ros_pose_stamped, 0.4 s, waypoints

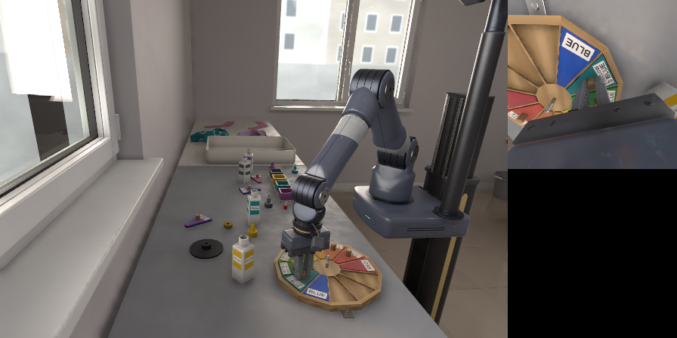R 473 360 32, 1 1 -100, 95 30 1, 14. Base. Camera 678 1009 531, -11 -94 -32, -99 10 3
pose: {position: {x: 0.4729, y: 0.3595, z: 0.0322}, orientation: {x: 0.591, y: 0.807, z: 0.005, w: 0.001}}
gripper: {position: 0.0144}
base: {forward: 0.0000, left: 0.0000, turn_left: 0.000}

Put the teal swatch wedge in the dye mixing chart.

pose: {position: {x: 0.4726, y: 0.3595, z: 0.0322}, orientation: {x: 0.591, y: 0.807, z: 0.004, w: 0.000}}
gripper: {position: 0.0254}
